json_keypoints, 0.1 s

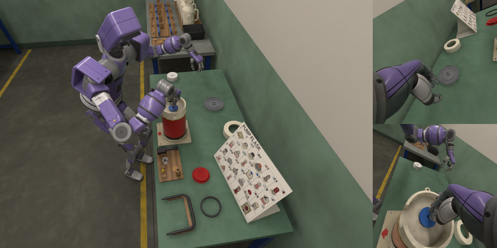R 408 -4 273, 0 0 -100, 2 100 0, 0, tips 16 38 124, 24 53 126, 7 54 125, -10 43 56. L 400 430 231, 0 0 -100, -98 18 -1, 25, tips 15 -27 124, 24 -67 126, 6 -66 125, -10 -40 66. Base. Camera 811 -833 1122, -24 62 -75, 93 36 0
{"right": {"points": [408.5, -3.2, 393.4, 407.7, -13.7, 273.4, 408.1, 6.7, 273.4], "thumb": [15.7, 38.0, 124.2], "index": [24.4, 52.6, 125.7], "middle": [6.6, 54.0, 125.5], "ring": [-10.0, 43.3, 55.6]}, "left": {"points": [399.0, 430.0, 351.2, 377.6, 433.5, 231.0, 421.5, 425.6, 231.3], "thumb": [15.2, -26.9, 124.2], "index": [23.6, -66.6, 125.7], "middle": [6.0, -66.5, 125.0], "ring": [-9.8, -40.1, 66.0]}, "base": [0.0, 0.0, 0.000]}

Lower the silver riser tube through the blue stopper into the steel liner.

{"right": {"points": [408.2, -3.9, 379.8, 407.8, -14.2, 259.8, 408.2, 5.8, 259.7], "thumb": [16.0, 44.6, 122.1], "index": [23.2, 48.7, 124.4], "middle": [6.4, 50.7, 124.1], "ring": [-10.0, 42.9, 56.0]}, "left": {"points": [398.9, 430.0, 351.1, 377.5, 433.6, 231.0, 421.4, 425.7, 231.2], "thumb": [15.2, -27.0, 124.2], "ring": [-9.8, -40.1, 66.1]}, "base": [-0.2, 0.1, 0.000]}
